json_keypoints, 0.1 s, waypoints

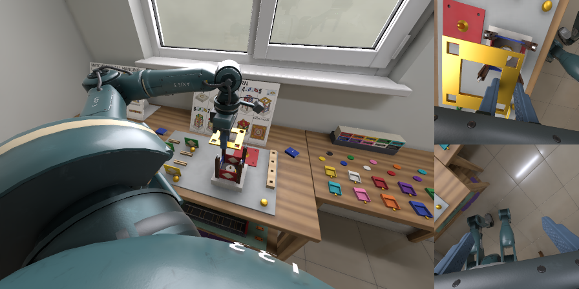R 361 -208 382, 0 0 -100, 0 -100 0, 110. L 359 332 196, 0 1 -100, -86 -52 0, 24. Base. Head 48 42. Camera 85 63 530, 49 56 -67, 75 -66 0
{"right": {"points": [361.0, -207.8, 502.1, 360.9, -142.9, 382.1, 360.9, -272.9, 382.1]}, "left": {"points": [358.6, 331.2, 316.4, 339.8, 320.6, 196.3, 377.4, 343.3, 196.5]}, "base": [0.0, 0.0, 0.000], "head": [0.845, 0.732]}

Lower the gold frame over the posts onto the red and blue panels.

{"right": {"points": [360.8, -208.1, 501.4, 360.8, -143.0, 381.4, 360.8, -273.0, 381.3]}, "left": {"points": [342.4, 297.3, 305.5, 333.8, 291.5, 185.6, 351.0, 301.7, 185.5]}, "base": [0.1, -0.1, 0.000], "head": [0.838, 0.732]}
